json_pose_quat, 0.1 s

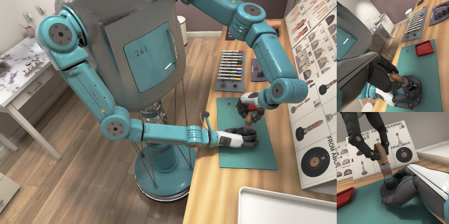R 439 127 21, 1 86 -51, 99 4 10, 67, tips 17 14 125, 22 92 127, 5 101 126. L 449 131 128, 0 0 -100, 99 -15 0, 23, tips 15 -24 125, 24 -60 126, 7 -63 126. Base. Camera 663 -383 719, -56 42 -71, 70 70 -14
{"right": {"position": [0.439, 0.127, 0.021], "rotation": [0.325, -0.584, -0.645, -0.370], "gripper": 0.067, "thumb": [0.017, 0.014, 0.125], "index": [0.022, 0.092, 0.127], "middle": [0.005, 0.101, 0.126]}, "left": {"position": [0.449, 0.131, 0.128], "rotation": [0.001, -0.757, -0.654, -0.001], "gripper": 0.023, "thumb": [0.015, -0.024, 0.125], "index": [0.024, -0.060, 0.126], "middle": [0.007, -0.063, 0.126]}, "base": [0.000, 0.000, 0.000]}

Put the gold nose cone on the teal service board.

{"right": {"position": [0.440, 0.127, 0.020], "rotation": [0.329, -0.587, -0.643, -0.366], "gripper": 0.052, "thumb": [0.020, 0.043, 0.118], "index": [0.018, 0.082, 0.128], "middle": [0.007, 0.079, 0.125]}, "left": {"position": [0.449, 0.130, 0.128], "rotation": [-0.004, -0.655, -0.755, -0.001], "gripper": 0.006, "thumb": [0.015, -0.032, 0.123], "index": [0.023, -0.057, 0.124], "middle": [0.007, -0.058, 0.124]}}
